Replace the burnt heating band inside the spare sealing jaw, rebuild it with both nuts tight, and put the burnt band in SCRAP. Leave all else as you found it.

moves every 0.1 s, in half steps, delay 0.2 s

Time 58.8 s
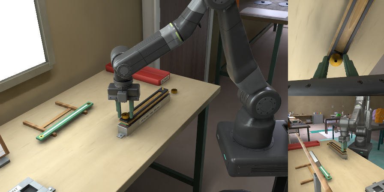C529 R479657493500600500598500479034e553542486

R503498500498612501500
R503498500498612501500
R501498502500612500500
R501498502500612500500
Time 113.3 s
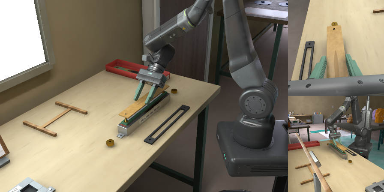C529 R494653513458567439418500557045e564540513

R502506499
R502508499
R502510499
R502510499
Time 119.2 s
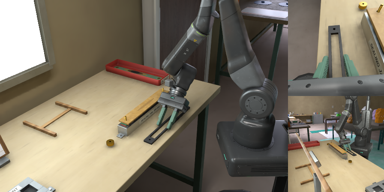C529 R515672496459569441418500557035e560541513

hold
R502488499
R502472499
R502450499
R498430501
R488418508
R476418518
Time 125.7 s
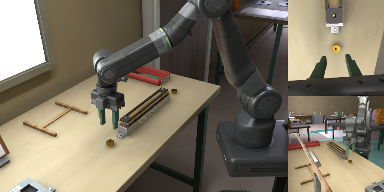C529 R466654473498600497588500453044e547546479

R501504502500492500500
hold
hold
hold
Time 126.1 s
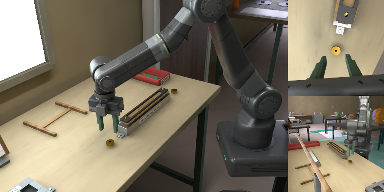C529 R466658473500600500595500470044e543549477

hold
R503498503
hold
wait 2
R503522500500500500496
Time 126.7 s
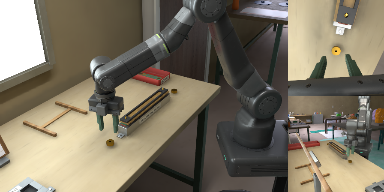C529 R466658473500600500595500470044e543549477

R503546500
R502558499
R502554499
R503542500
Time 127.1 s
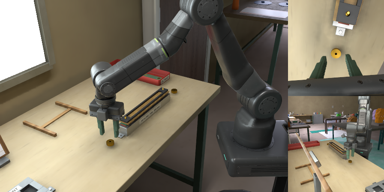C529 R466664473500600500595500470042e541551476

R501528502
R501516502
hold
hold
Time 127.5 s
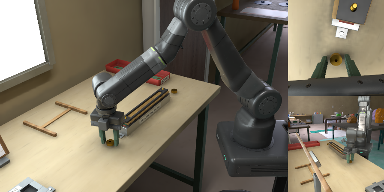C529 R466673473500600500595500470040e537554475

R503496500500500500460
hold
hold
hold
hold
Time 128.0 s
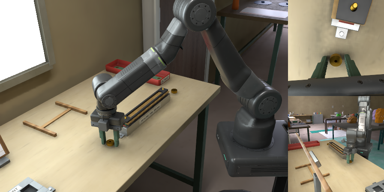C529 R466673473500600500595500470037e536554475

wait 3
R501488502
R501474502501494502500
R501454502501466502500
R503440500500436500500
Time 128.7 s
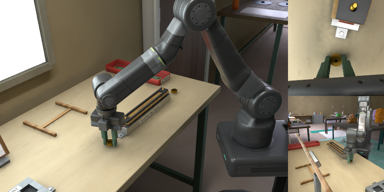C529 R466672473501600500595500470025e537554475

R504434502499418498500
R506434508500412500500
R514444520500410500500
R524458535500408500500
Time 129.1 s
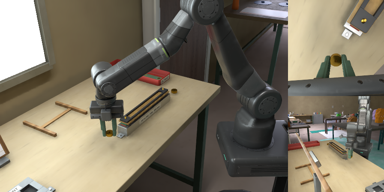C529 R466661473500600500599500510025e542550476

R536476551500408500500
R545488562500408500500
R546496566500412500500
R542502562500418500500
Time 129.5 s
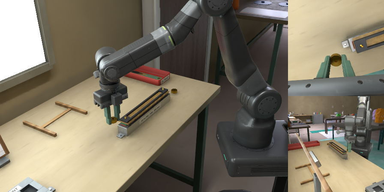C529 R470652480500600500571500571025e550545481

R531512542502436499500
R517518520502456499500
R506512508500476500500
R503504503
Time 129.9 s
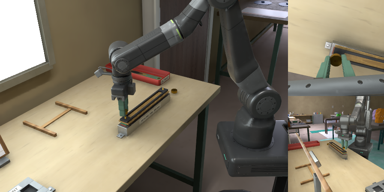C529 R479653492500600500520500598025e555542486

hold
R502498499
hold
hold
hold
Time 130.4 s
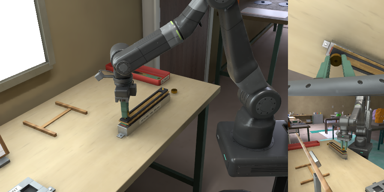C529 R479655493500600500509500600025e554542486

R503502500500502500500
R503504500
R503506500
R503506500
R503506500
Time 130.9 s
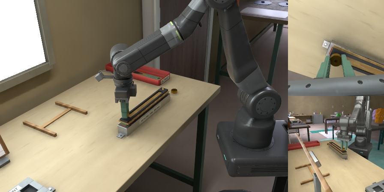C529 R479655493500600500510500600025e554542486

R502504499
R502502499
hold
hold
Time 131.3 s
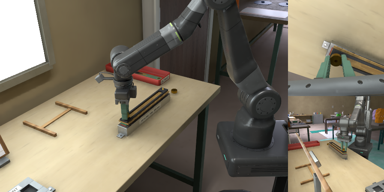C529 R479657493500600500510500600025e553542486

R503500500500546500500
R503500500500592500500
R503500500500608500500
R503500500500610500500
R503500500500610500500
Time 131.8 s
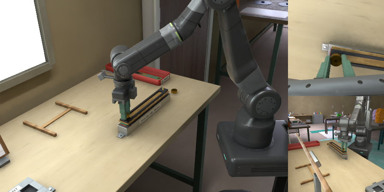C529 R479657493500600500542500591025e553542486

R503500500500610500500
R503500500500610500500
R503500500500610500500
R503500500500610500500
